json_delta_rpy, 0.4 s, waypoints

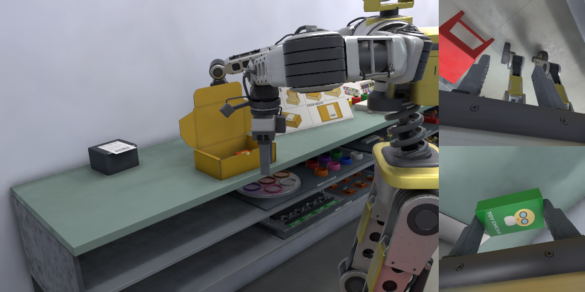R 549 -459 64, 2 -21 -98, 100 9 0, 78. L 320 200 137, 0 0 -100, 0 -100 0, 60. Base. Camera 230 1113 487, 20 -93 -31, -98 -19 -7

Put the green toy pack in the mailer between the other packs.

{"right": {"position": {"x": -134.3, "y": 71.7, "z": 46.7}, "rotation": {"roll": 0.4, "pitch": 0.1, "yaw": -25.3}, "grip": 0.66}, "left": {"position": {"x": -0.1, "y": -0.1, "z": 0.2}}}
